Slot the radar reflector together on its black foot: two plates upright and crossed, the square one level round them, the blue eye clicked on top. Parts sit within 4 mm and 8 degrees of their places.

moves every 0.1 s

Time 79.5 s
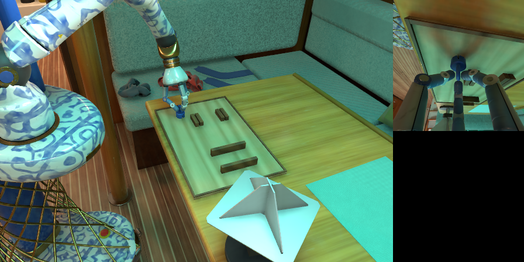C537 R486657489519592465598481503015t500483645i513507645m487507644e450542457

Rt500501502i501501503m499501503
Ri499500502
Rt500502501i499500502m501500502
Rt500504500i496498500m504498500
Rt500505500i496497500m505497500
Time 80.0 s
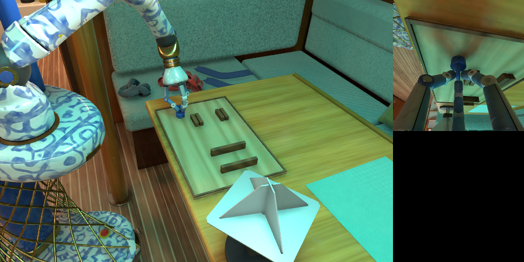C537 R486657489519592465598481503010t500487646i511507647m489507647e450542457

Rt500504500i496497500
Rt500504500i496497500m504497500
Rt500502499i497498498m503498498
Rt500506497i492495495m509495495
Rt500510494i487492491m514492491
R500499500t500512493i485492490m515492490
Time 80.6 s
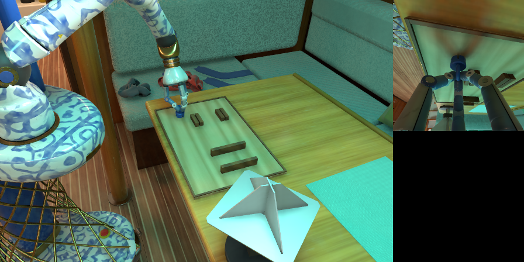C537 R486657489519592465598481503004t500490646i508505646m492505646e450542457

R500494500t500511494
R500488500
R500486499
R500486500
R500491500
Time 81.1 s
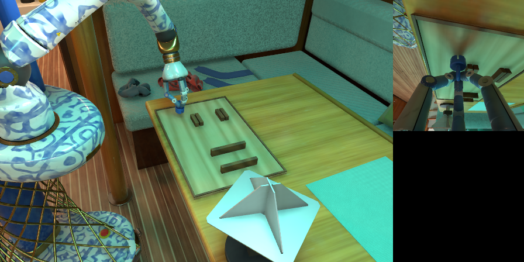C537 R486652488519592466598480503003t500490646i508505646m492505646e449538456

hold
hold
R504495489500501500500
R509489475499502499500
R515482460499503499500
